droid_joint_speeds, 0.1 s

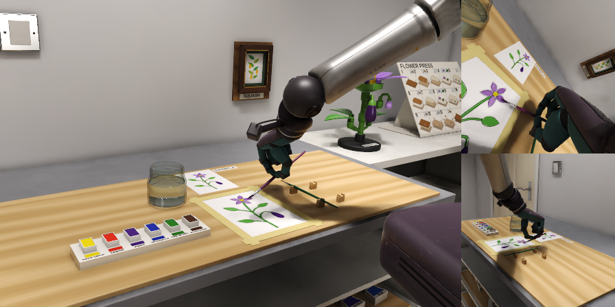R joints 18 55 61 111 68 -55 -100, 534 183 47, 11 -26 -96, 94 33 1, 0, tips 17 37 106, 19 53 109, 7 44 65, -10 42 58, -21 40 53. Torso joints 697. Base. Camera -306 469 359, 94 -20 -28, -19 -98 4

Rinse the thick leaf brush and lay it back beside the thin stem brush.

[0.00, -0.08, 0.06, 0.00, 0.12, -0.01, -0.05, 0.99, 0.000, 0.000, 0.000, 0.000, 0.000, 0.000, 0.000, 0.000, 0.000, 0.000, 0.000, 0.000, 0.000, 0.000, 0.000, 0.000, 0.000, 0.000, 0.00]
